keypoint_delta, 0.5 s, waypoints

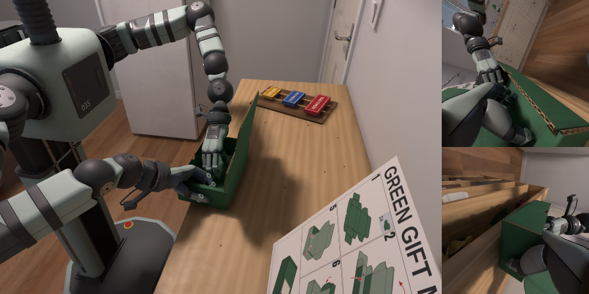R -53 492 458, 73 62 -29, 30 9 95, 6, tips 10 33 103, 17 54 104, 3 50 105, -10 50 101. L -28 504 583, 19 97 -12, 39 3 92, 64, tips 8 -1 104, 17 -77 105, 3 -78 105, -11 -79 102. Base. Camera 1399, -2 60 80, 100 4 0

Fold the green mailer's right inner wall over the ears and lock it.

R499517502504496503500495492t504510496i500500500m501497499r500500501 L501511502496501499500503507t504500501i501500500m500500500r500500500 B500500500
